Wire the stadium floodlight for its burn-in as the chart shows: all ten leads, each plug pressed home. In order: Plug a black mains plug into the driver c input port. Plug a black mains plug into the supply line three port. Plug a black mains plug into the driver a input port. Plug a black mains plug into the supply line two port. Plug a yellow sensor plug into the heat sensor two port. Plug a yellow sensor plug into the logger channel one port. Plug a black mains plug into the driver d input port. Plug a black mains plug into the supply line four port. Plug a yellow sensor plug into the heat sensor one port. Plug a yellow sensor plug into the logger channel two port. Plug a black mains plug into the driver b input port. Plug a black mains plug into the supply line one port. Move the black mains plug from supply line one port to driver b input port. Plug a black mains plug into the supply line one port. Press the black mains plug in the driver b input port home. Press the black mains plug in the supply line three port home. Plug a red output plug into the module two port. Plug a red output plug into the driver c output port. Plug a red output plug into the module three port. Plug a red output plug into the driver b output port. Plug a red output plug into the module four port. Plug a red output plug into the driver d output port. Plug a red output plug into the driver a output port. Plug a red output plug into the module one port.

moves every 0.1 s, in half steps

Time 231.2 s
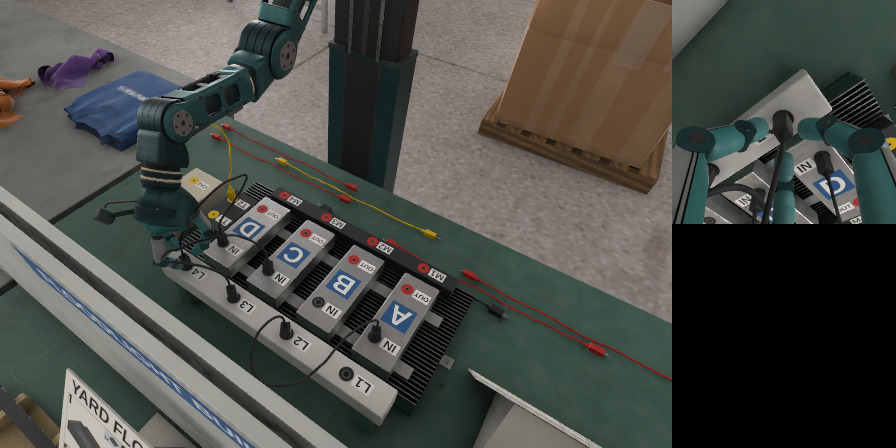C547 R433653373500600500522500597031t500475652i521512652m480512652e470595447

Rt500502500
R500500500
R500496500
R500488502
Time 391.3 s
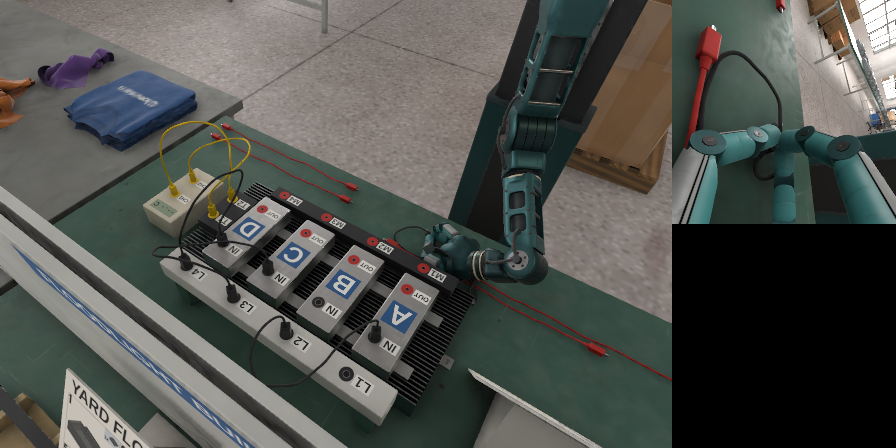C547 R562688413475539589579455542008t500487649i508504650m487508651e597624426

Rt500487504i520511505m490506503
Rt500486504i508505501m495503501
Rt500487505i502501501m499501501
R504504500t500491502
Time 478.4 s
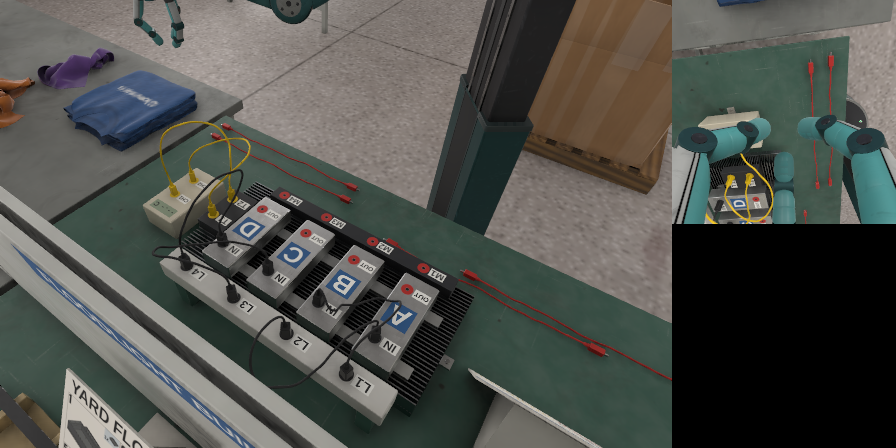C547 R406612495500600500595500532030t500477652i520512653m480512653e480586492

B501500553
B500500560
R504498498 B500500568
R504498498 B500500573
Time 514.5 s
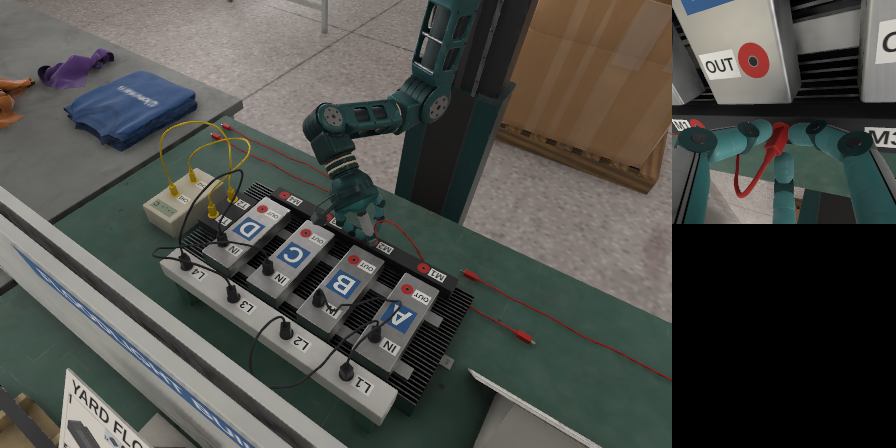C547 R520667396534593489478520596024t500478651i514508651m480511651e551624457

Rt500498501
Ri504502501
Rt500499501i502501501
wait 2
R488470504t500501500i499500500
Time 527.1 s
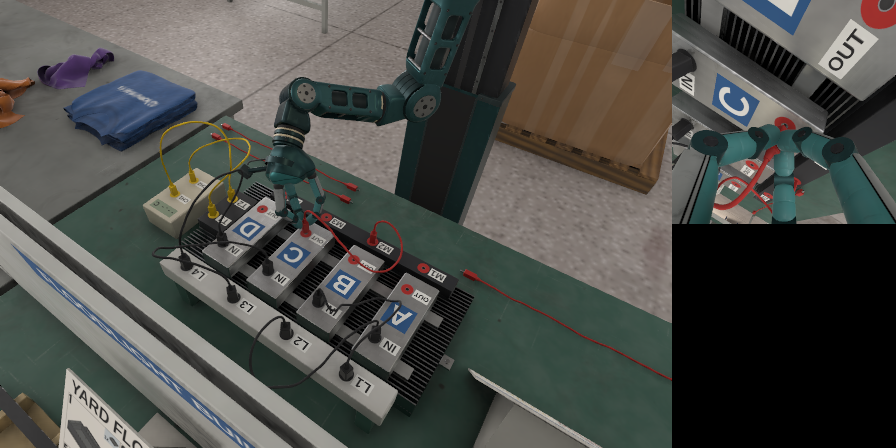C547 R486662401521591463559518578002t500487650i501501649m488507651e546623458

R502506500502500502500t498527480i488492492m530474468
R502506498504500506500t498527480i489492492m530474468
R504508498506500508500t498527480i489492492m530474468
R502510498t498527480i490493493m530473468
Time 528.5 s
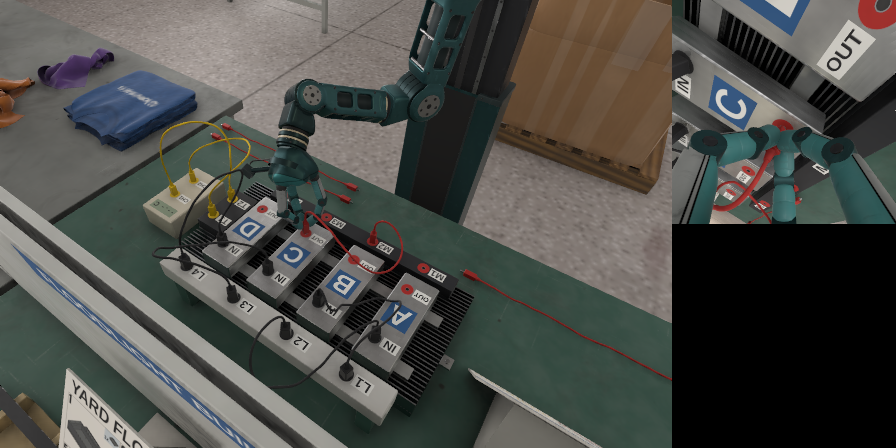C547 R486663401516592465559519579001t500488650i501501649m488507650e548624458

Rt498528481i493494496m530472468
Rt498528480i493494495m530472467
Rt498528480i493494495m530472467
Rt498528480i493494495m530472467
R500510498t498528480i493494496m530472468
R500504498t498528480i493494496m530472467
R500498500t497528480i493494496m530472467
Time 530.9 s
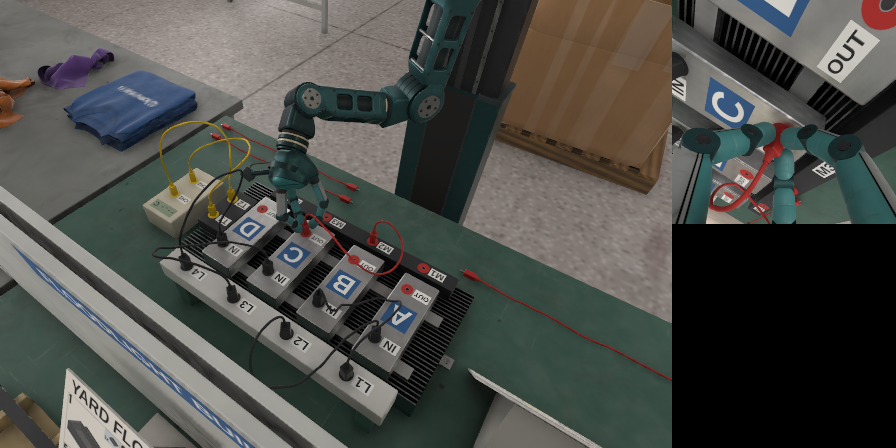C547 R486664400517593466559518579011t500482650i505503650m484509651e548624458

Ri514508502m495503501
Rt500496502m497502501
Ri508505501m499501501
Rt500499501
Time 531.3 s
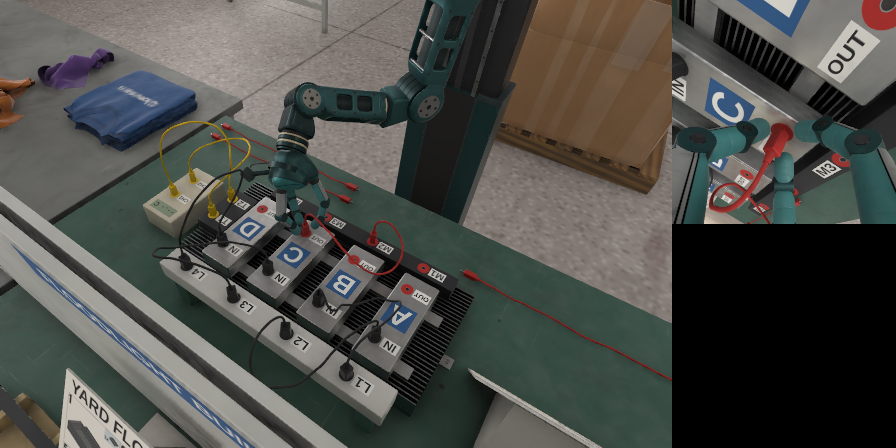C547 R486664400517593466559518579027t500477652i517510651m480511652e548624458

Ri504502501
hold
Ri504502502
R500500500i504503502
R500494500i505503502
R500488500i505503502
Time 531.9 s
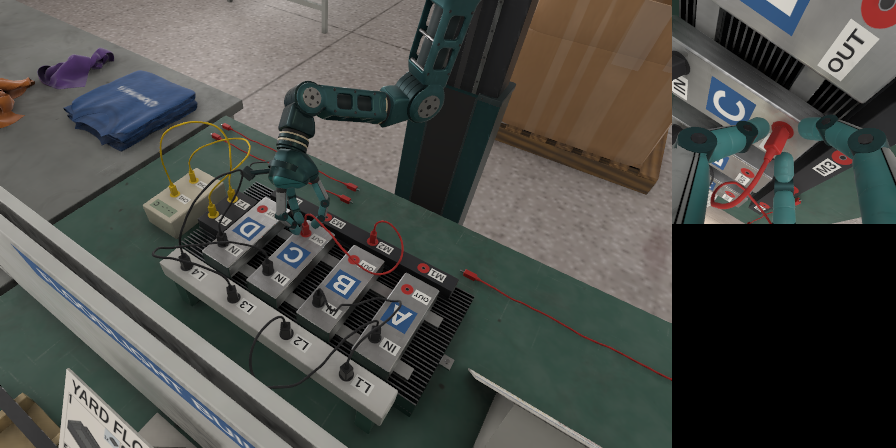C547 R486663400517593466559518579031t500476653i521512653m480512652e548624458

R500480500
R500472502i499499500
R498464502502500502500
R498460502504500504500t500498500i499500499m498501500
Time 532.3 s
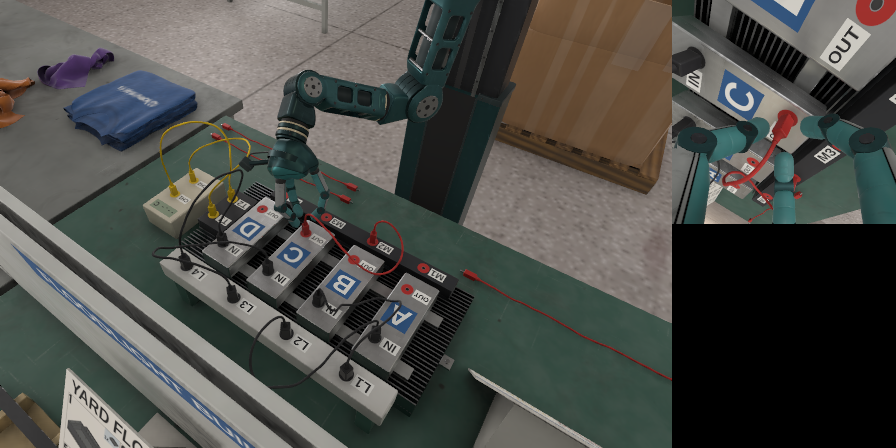C547 R486657401516593467559518579032t500476653i522513653m480512652e547624458

R498454500506502508500t500492500i505503499m493504500
R496450500508502510500t500487500i510506499m488507500
R496446502510502512500t500483500i514508500m485509500
R496442504511502514500t500483500i516509500m484509500
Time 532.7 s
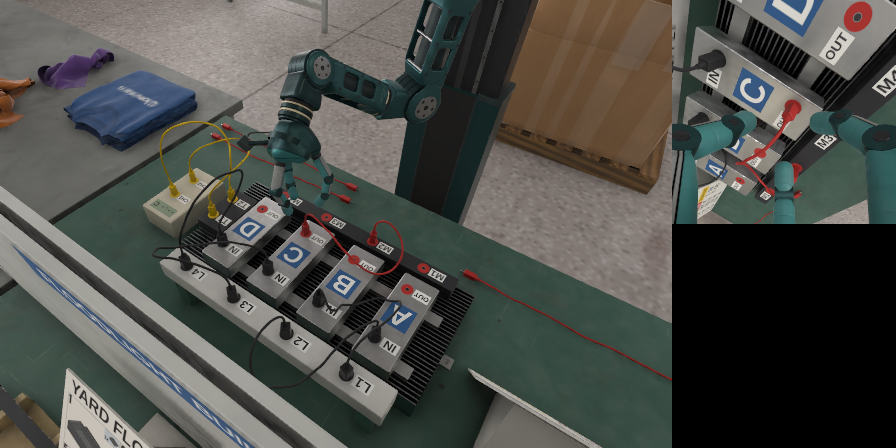C547 R485648401509595471558519579054t500464653i530517652m470518652e545623456

R494440504513502519500t500484500i515509500m485509500
R492438504515502521500
R492438506517502519500
R490438508515502519500
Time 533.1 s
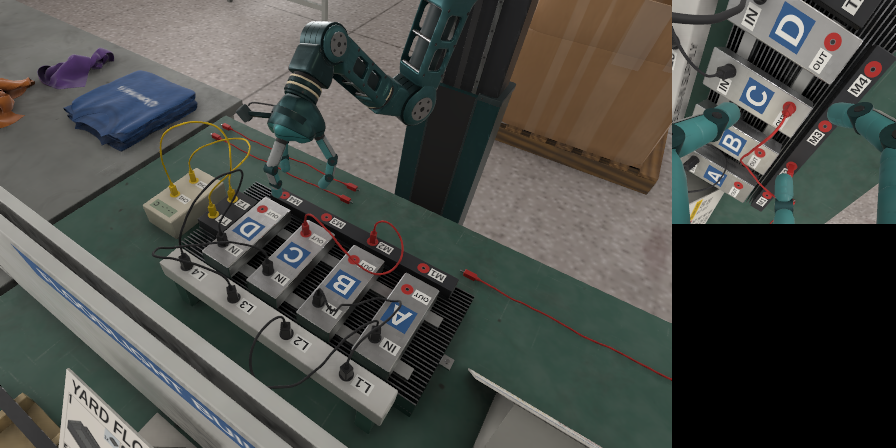C547 R483635402495598481557519580086t500448653i544525652m455526652e542622453

R488436508513502517500
R486438509511500514500
R486440511510500510500
R484442511506500506500
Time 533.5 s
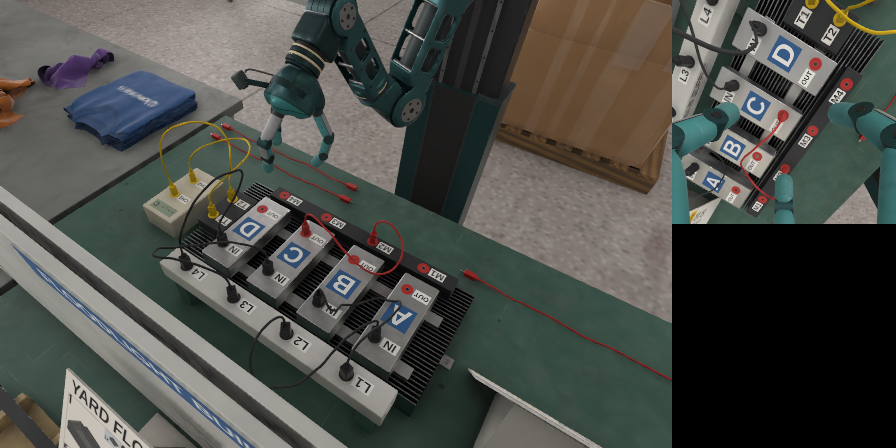C547 R480621405483598489556518581087t500448653i545526652m455526652e535620447

R484444511
R484450511
R486458511
R488466510
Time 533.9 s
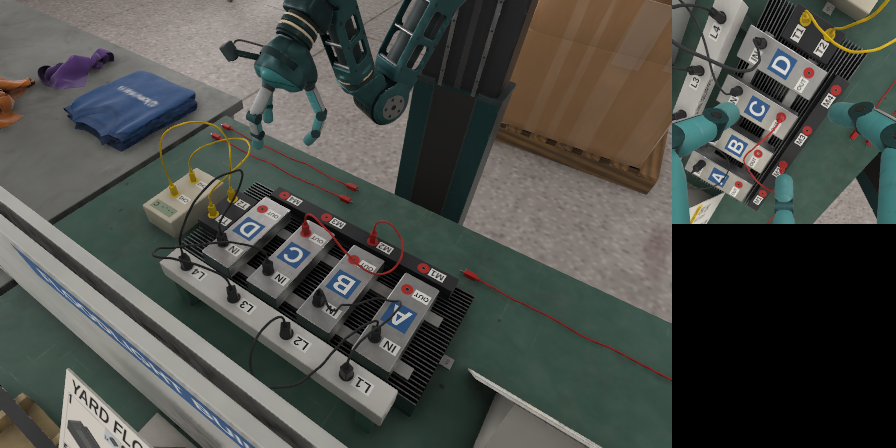C547 R477611407483598490555518581087t500448653i545526652m455526652e525616443

R492480506
hold
hold
hold
R505524516498500490500t500505500i496497500m504497500
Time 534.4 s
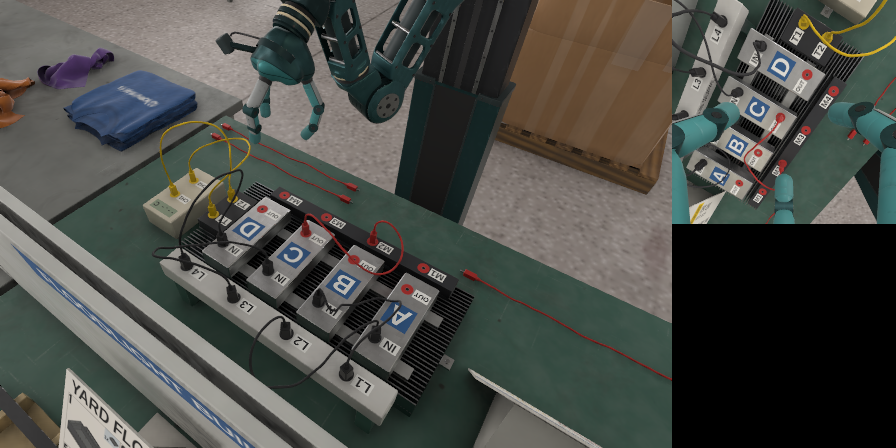C547 R476609408483598490555518581087t500448653i545526652m455526652e522614442

R513550537497502480500t500511500i491495500m509495500
R522570559495504470500t500512500i490494500m510494500
R531576571495506466500t500512500i490494500m510494500
R537584578492508462500t500513500i490494500m510494500
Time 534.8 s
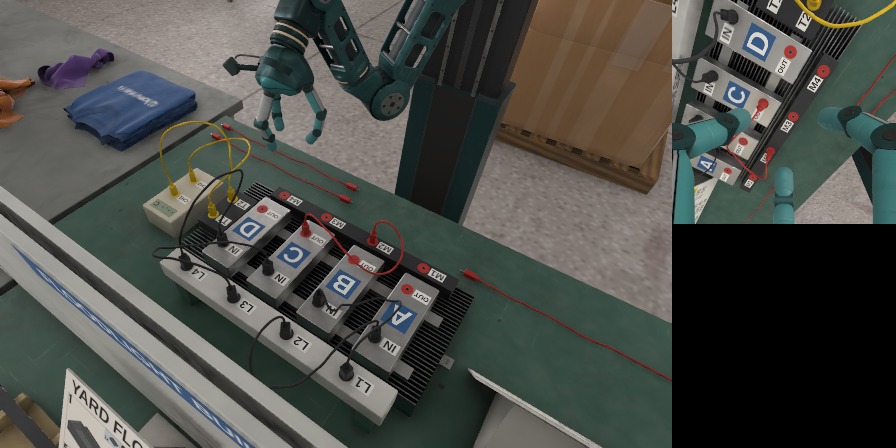C547 R480622418502599488560509579065t500460653i535520652m464521653e528619452

R541588576488510459500t500513500i490494500m510494500
R539594572484514457500t500513500i490494500m511494500
R535596569482516457500i490494500m511494500
R533598569484518457500t500506500i491495500m509495500
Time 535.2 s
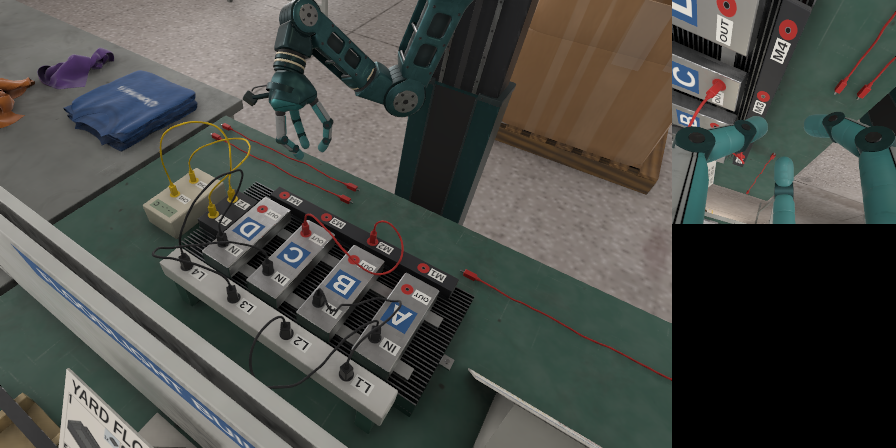C547 R489641433529592475568498573036t500476653i524514653m476514653e540623462

R535598569488520455500t500504500i496497500m505497500
R543596568492518454500t500502499m502499499
R549592566496518452500t500508497i492496496m508495496
R548592554498516454500t500501500i498499500m501499500
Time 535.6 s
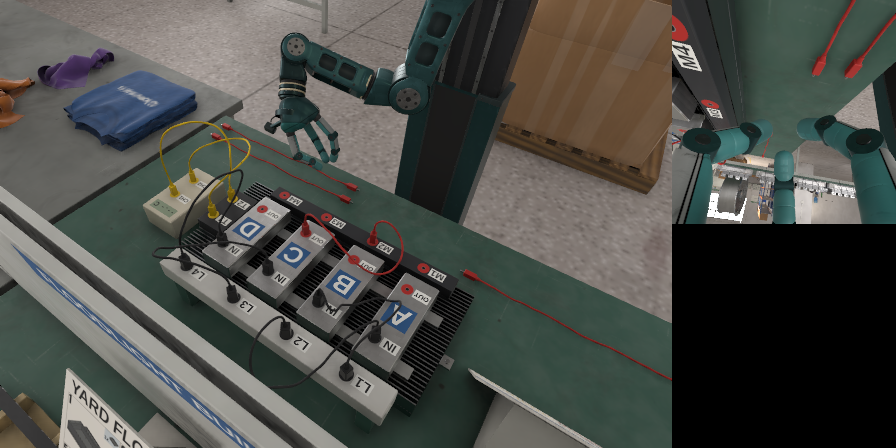C547 R498660447554576463574479564024t500481652i518510652m482510652e544623465

R540590540502516460500
R525586521503514474500
R516578507505512486500
R510564498504506494500t500499500
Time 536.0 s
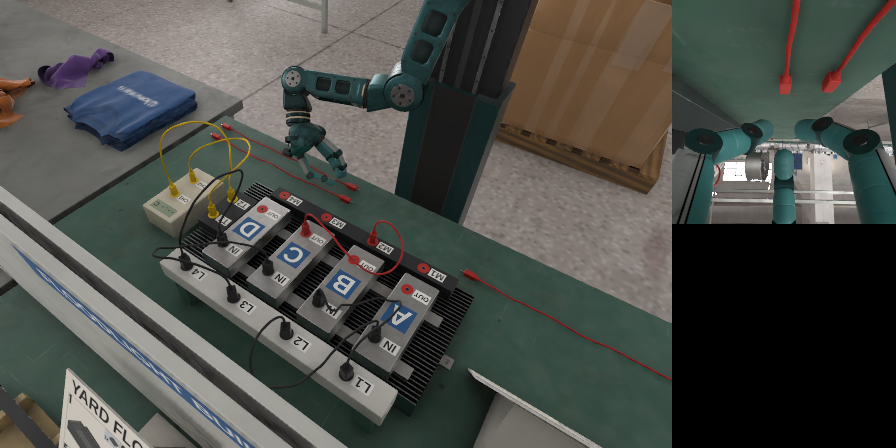C547 R505678452565563457574462556023t500480653i517510652m483510652e542623467

R510546494504504500500
R506524494
hold
R500500500
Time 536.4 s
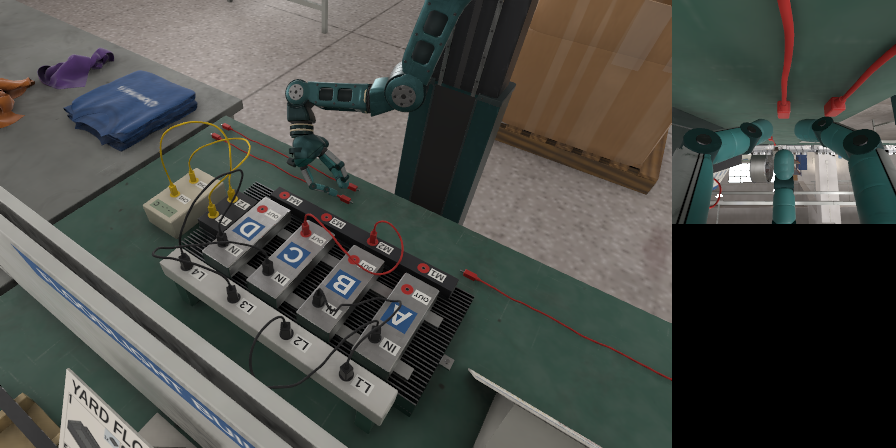C547 R506684452564563457575461554024t500480653i517510652m483510652e543623467

hold
hold
R500500500
R504508496
R510524492500502498500
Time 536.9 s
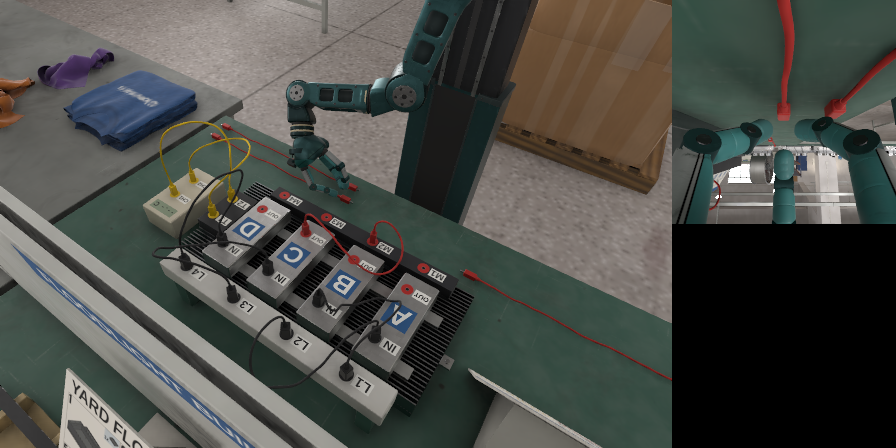C547 R507685451564563457575461554024t500480653i517510652m483510652e543623467

R516534489
R516534489
R510524492
R506514496
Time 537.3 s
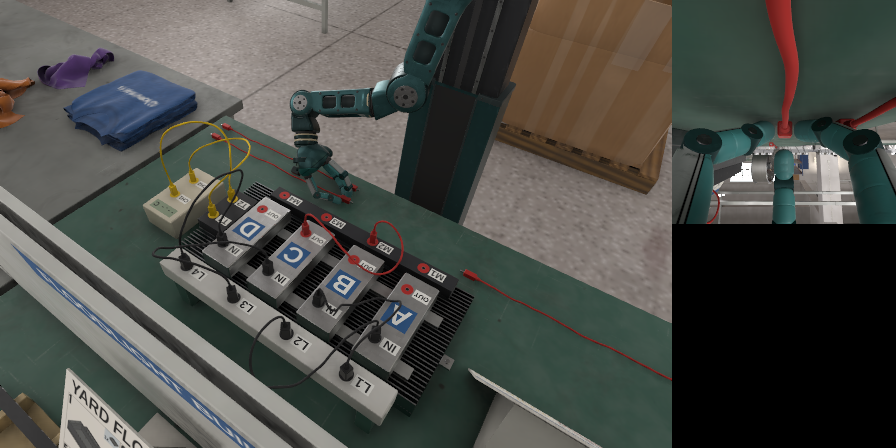C547 R509690450564562456575461554022t500482651i517510652m483510652e544623466

R506512498t500503501i497498500m504498500
hold
Rm504497500
Rt500498501i501501501m505497500
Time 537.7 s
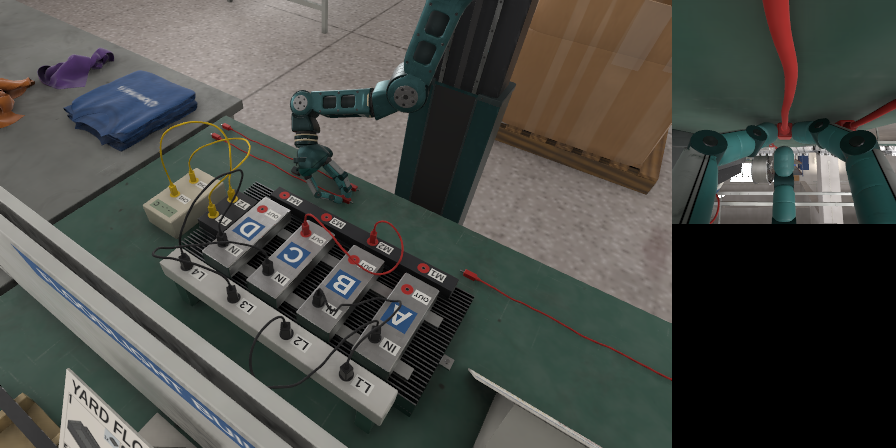C547 R509690450564563456575461554015t500485652i514508652m486508653e544623466

hold
Rm505497500
Rm505497500
Rm505497500
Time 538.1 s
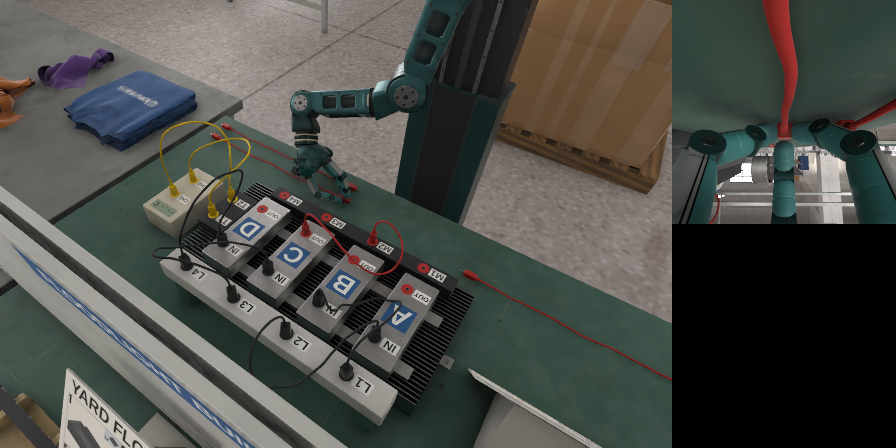C547 R509690450564563456575461554011t500485651i514508652m492505653e544623466

Rm505497500
Rt500501500i498499500m503498498
Rt500504498i494497497m506497495
Rt500507497i490494495m509495492
R504506498
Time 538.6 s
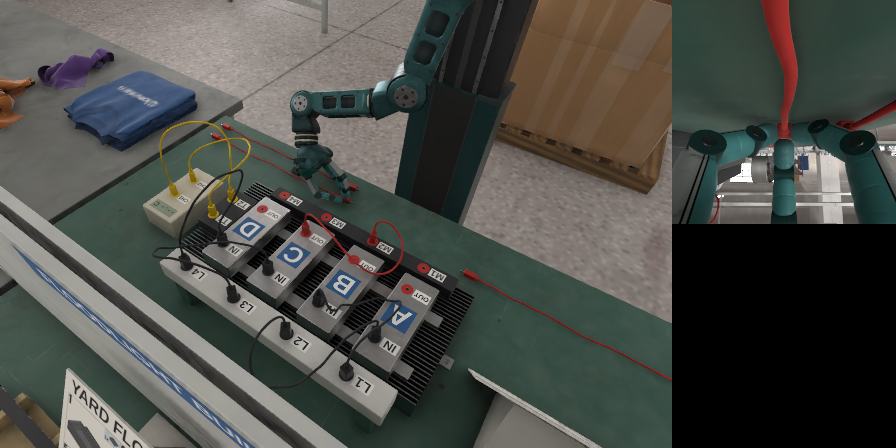C547 R509691450564563456575461554008t500486651i513508651m494504652e544623466

R502498500i492495496
R496488504m509495495
R490476510
R484468511t500505498i493496497m502499500
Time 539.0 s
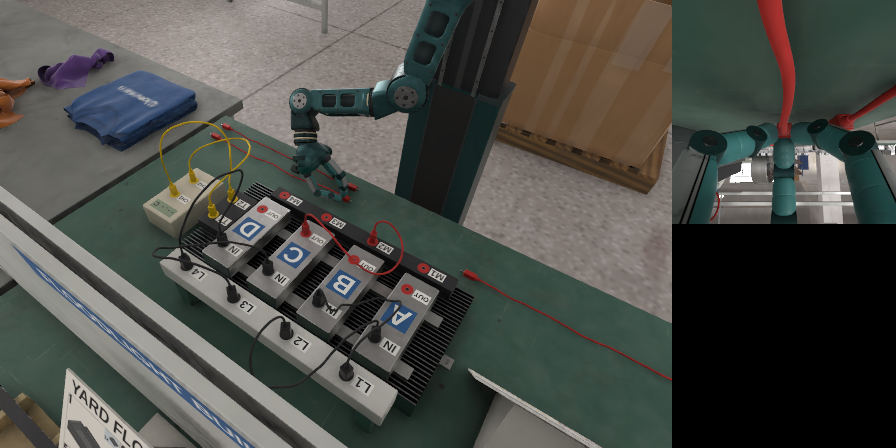C547 R508688450564563456575461554005t500486651i513508651m498501649e544623466

R484468511t500504498i495496497m499501501
R486476509i495496497
R492488506i495496497
Ri495496497
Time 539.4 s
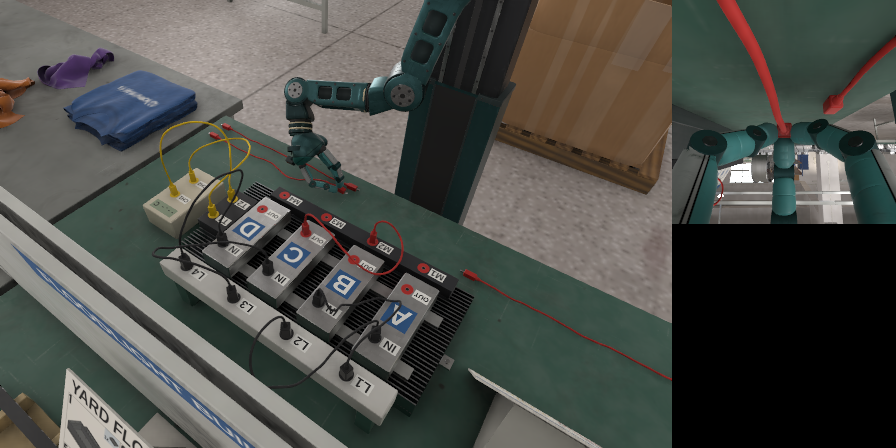C547 R505683452564563456575461554006t500486651i513508651m497502650e542623467

Ri495495497
Ri495495497m499500501
Rt500510495i489491493m506496497
Rt500517491i480487486m514491490
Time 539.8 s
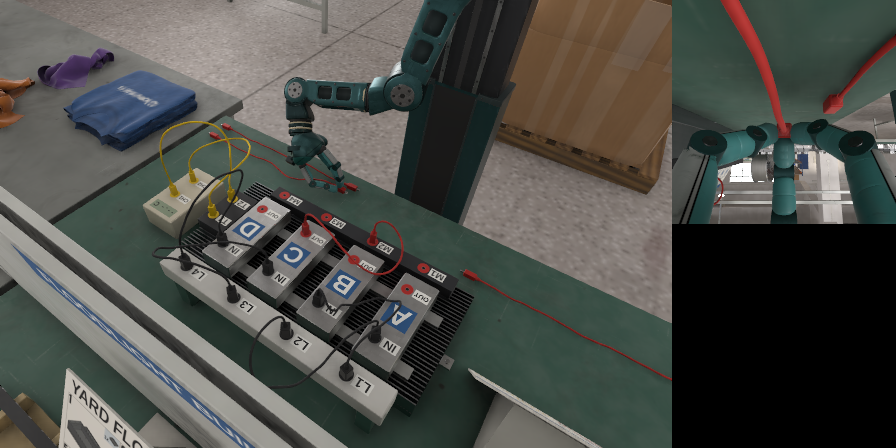C547 R505683452564563456575461554005t500486651i513507651m497502650e542623467

Rt500520489i477485483m518489487
Ri477485483m516490487
Ri478484483m515491488
Ri478484483m514491489
Rt501519488i478484483
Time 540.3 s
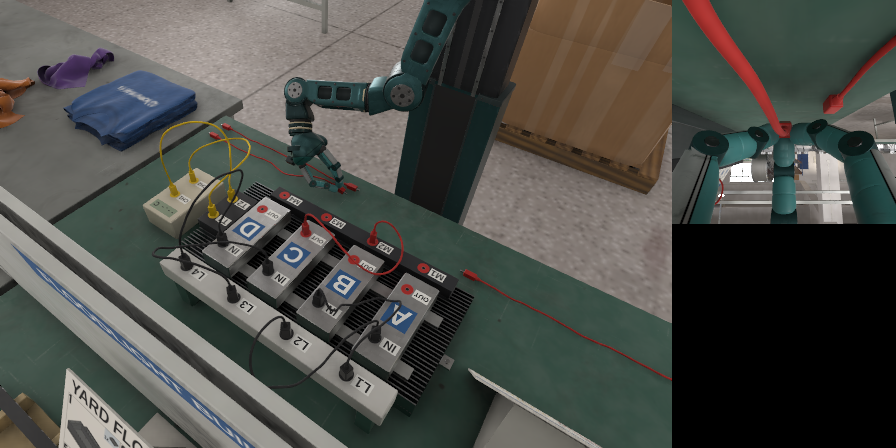C547 R505683452564563456575461554002t500487651i512507651m499501649e542623467

Ri478484483m514491489
Ri478484483m514492490
R500488500498496506500i478483483m513492490
R500468500497490514500i478483483m513492490
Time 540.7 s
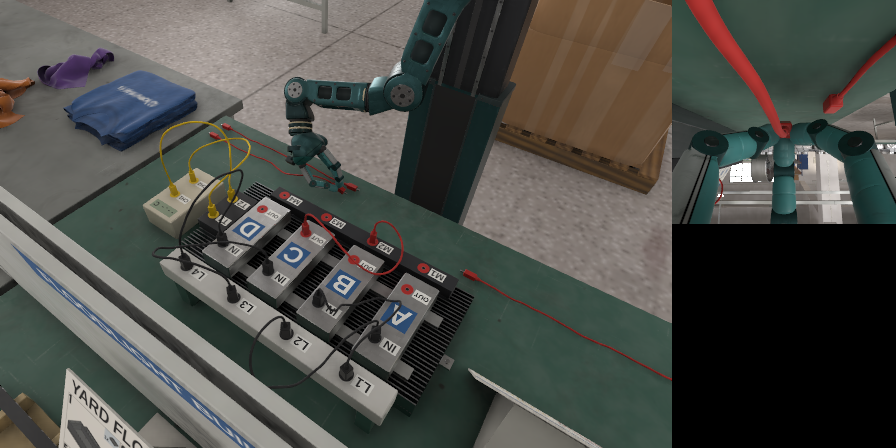C547 R505683452564563456575462555002t500487651i512507651m499501649e543623467

R502446500497482526500t501519488i478483482m513492490
R504432498497472536500t501519488i478483482
R506426494496462546500t501522486i475481479m516490487
R502428488498456552500t501524484i472479475m519488484
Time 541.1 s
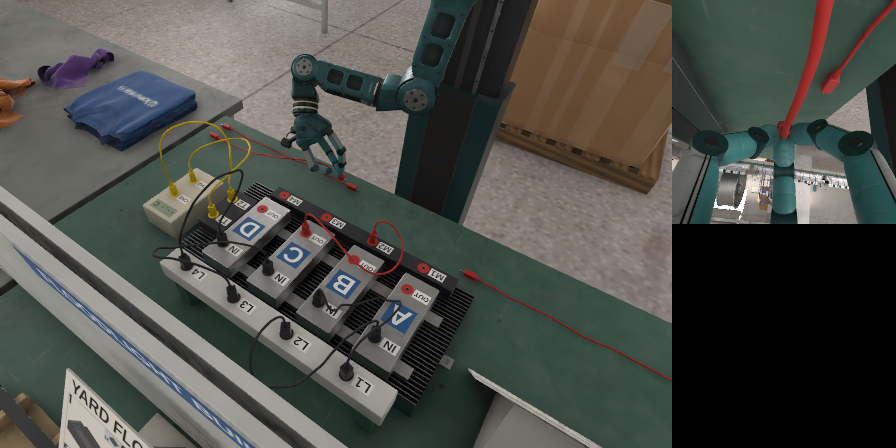C547 R505670452553577466570482569002t500487651i512507650m499501649e550624464

R497434482498452556500t501527481i469478471m522487480
R491440474498452556500t501527481i469478471m521487481
R487444465496452556500t501526481i469478471m521487482
R488446455494452556500t501526481i469478471m521488482
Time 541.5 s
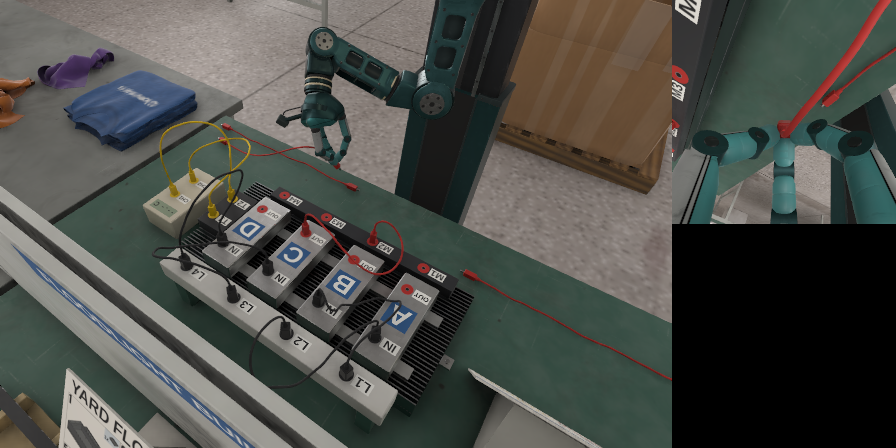C547 R503658448527594479545507589002t500488650i512507650m499500649e557624462

R488446447492450556500t501526482i469477471m520488483
R490446440488450556500t501526482i469477471
R495450432486450553500t501527481i469477470
R499454426484450551500t501527481i469477470
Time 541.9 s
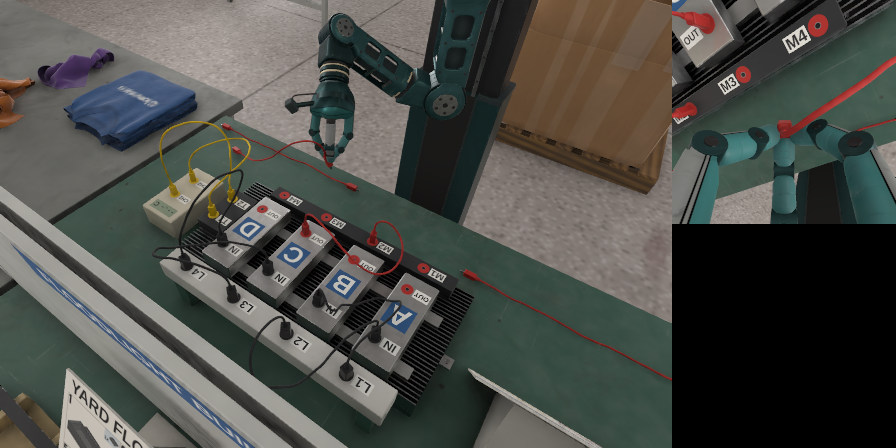C547 R501647435495597476504524597001t500488650i512507650m499500649e563624462

R501478420482448547500t501527481i469477470m519489484
R501510418482448541500t501527481i469477470
R501544432487456530500t501527481i469477470m519489485
R498572456493468516500t501527481i469477470
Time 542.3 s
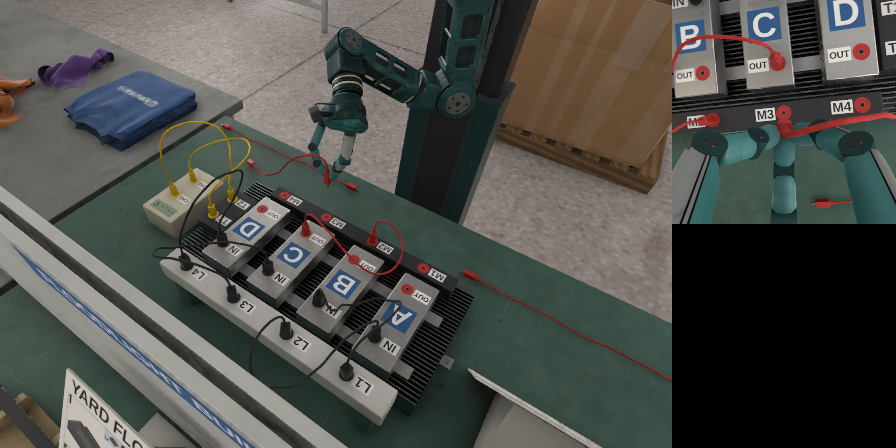C547 R501645420480590462466530589001t500488650i512507650m499500649e567624463

R497580478498482506500t501527480i469476469m518489485
R500568492500492500500t501527480i469476469
R502544500t501527481i469476469m518490486
R502520502t501525483i471477472m515491489
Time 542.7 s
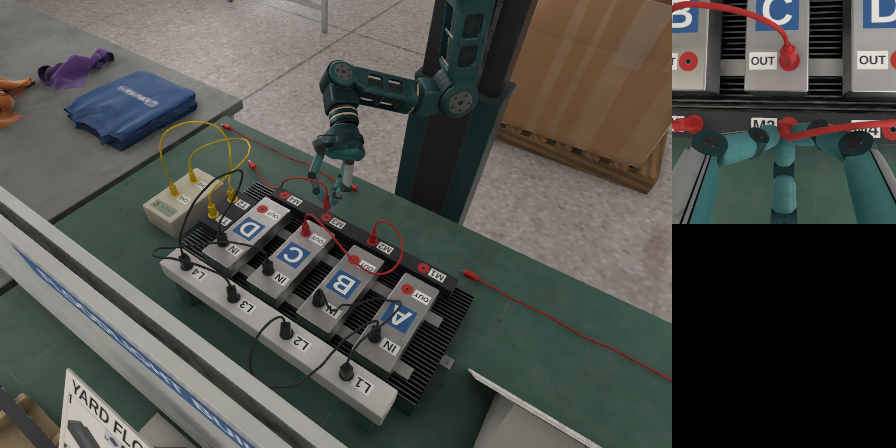C547 R500661416481589458454530584001t500488650i512507650m499500649e568624463

Rt501520488i477480480m507496496
R500500500502500500500t501520487i477480479
Rt501520487i477480479m507496496
Rt501521487i477479479
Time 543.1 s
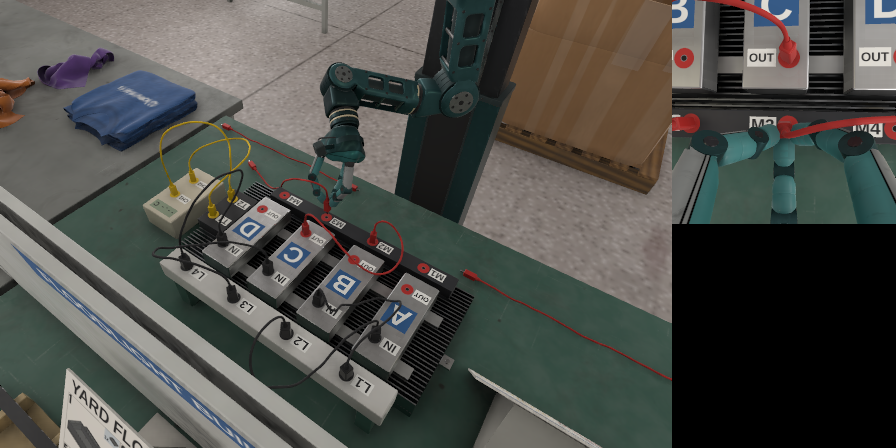C547 R500661416481589459454529584002t500487650i512507650m499501650e568624463

R498502500502500500500t501521487i477479479m507496496
R498504498506500498500t501521487i477479479
R498504498508500496500t501521487i477479479
R496504498510500494500t501521487i477479479
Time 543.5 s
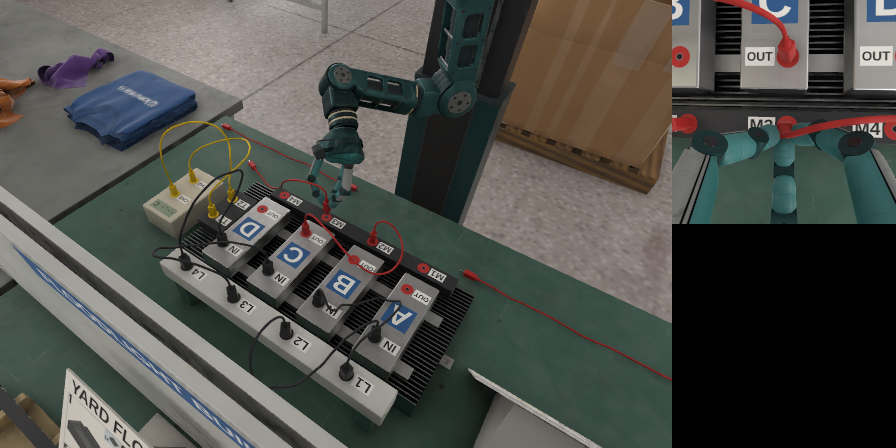C547 R500662416481591462455526585002t500487650i512507650m498501650e567624464

R498506498508500496500t502521486i477479478
R498508500504500498500t502521486i476479478
R500510500t502521486i476479478
R500510500t502522486i476479478
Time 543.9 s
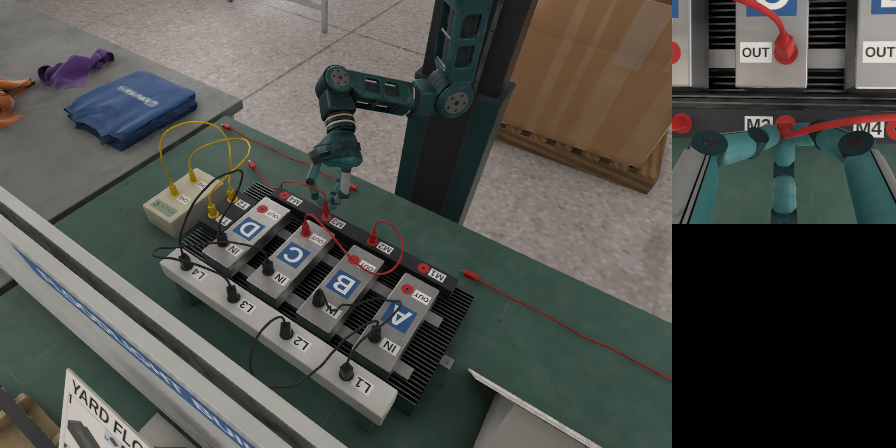C547 R500664416483592466455524586002t500487650i512507650m498501650e566624463

R502510500t502522486i476478478m506496496
R500512500t502522486i476478478
R500510500t502522486i476478478
Rt502524484i473477474m508495495
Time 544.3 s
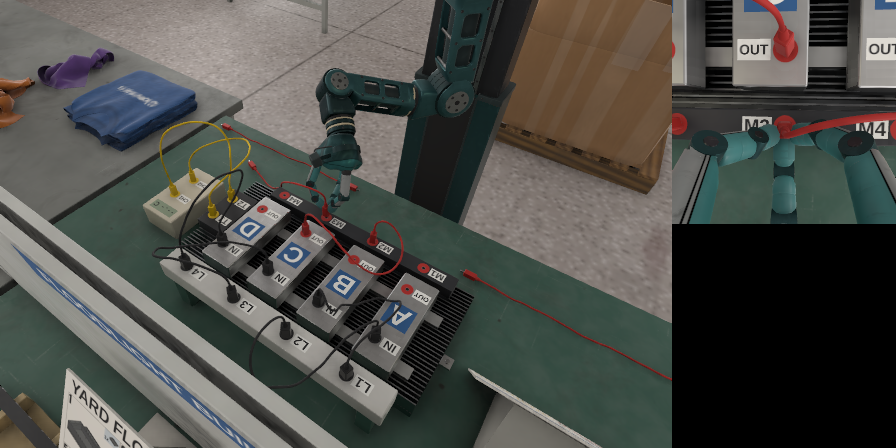C547 R500665416483592465455524586002t500487650i512507650m498501650e566624464

Rt502527481i471476470m512493492
Rt502529478i468474466m515491489
Rt502529479i468474467
R500506498502500500500t502527481i470475470m514492490
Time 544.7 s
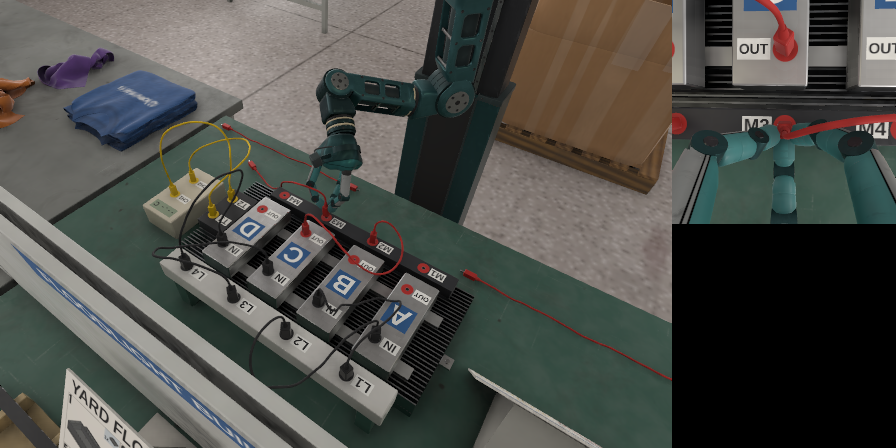C547 R500665416483592465455524586002t500488650i512507650m499501650e566624464

R500508496504500504500t502527480i470475469
R500508496506500504500t502527481i470475470
R500510498506500500500t502527481i470475469m513492491
Rt502527481i470475469
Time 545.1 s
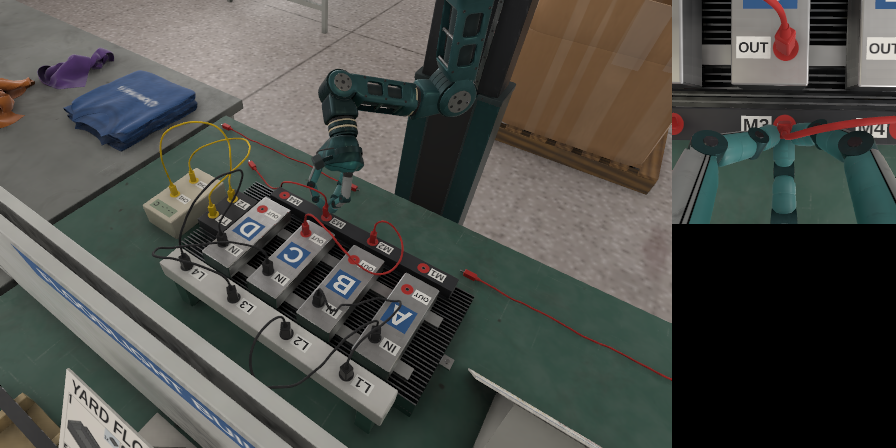C547 R500666416481593468455521587002t500488650i512507650m499501649e566624464

R498510498t502527481i470475469
Rt502527481i470475469m512493492
Rt502527481i470475469
Rt502527480i470475469
R498510498t502527481i470474469
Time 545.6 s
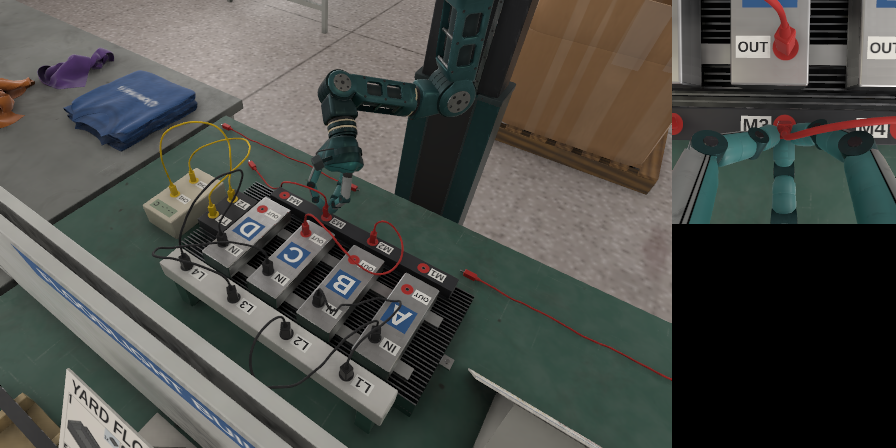C547 R500666416481593468455521587002t500488650i512507650m499501649e566624464

R498514498t502527481i470474469m511493493
R498518496t502527481i470474469
R498520496t502527480i470474468
R496518496t502527480i470474468m511494493
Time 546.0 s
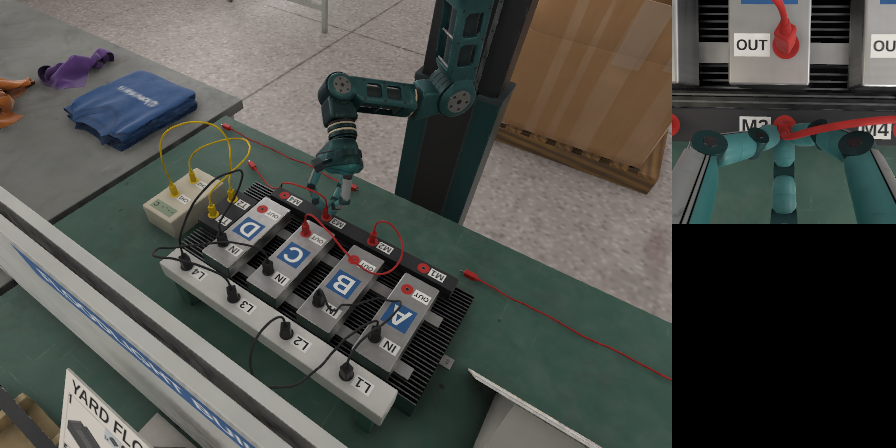C547 R500667416481593468455521587002t500488650i512507650m499501649e566624464

Rt500524485i469482475m527484472
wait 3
R496504498t500525484m526485474
R498498498
R498496498m525486476
